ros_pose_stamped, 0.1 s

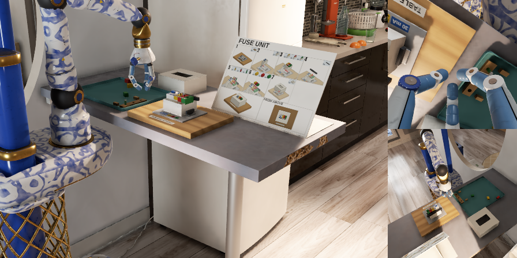R 329 -95 103, 0 -2 -100, 1 100 -2, 16, tips 0 -16 147, 14 8 147, -13 8 147. Base. Camera -803 -1394 614, 68 63 -37, 68 -73 1
pose: {position: {x: 0.3290, y: -0.0947, z: 0.1034}, orientation: {x: 0.003, y: 1.000, z: -0.010, w: 0.001}}
gripper: {position: 0.0155}
thumb: {thumb_x: 0.0000, thumb_y: -0.0157, thumb_z: 0.1470}
index: {index_x: 0.0140, index_y: 0.0078, index_z: 0.1467}
middle: {middle_x: -0.0133, middle_y: 0.0081, middle_z: 0.1467}
base: {forward: 0.0000, left: 0.0000, turn_left: 0.000}

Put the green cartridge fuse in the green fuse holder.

pose: {position: {x: 0.3169, y: -0.0411, z: 0.0862}, orientation: {x: 0.006, y: 1.000, z: -0.002, w: -0.001}}
gripper: {position: 0.0158}
index: {index_x: 0.0139, index_y: 0.0077, index_z: 0.1468}
middle: {middle_x: -0.0133, middle_y: 0.0083, middle_z: 0.1470}
base: {forward: 0.0001, left: 0.0001, turn_left: 0.000}
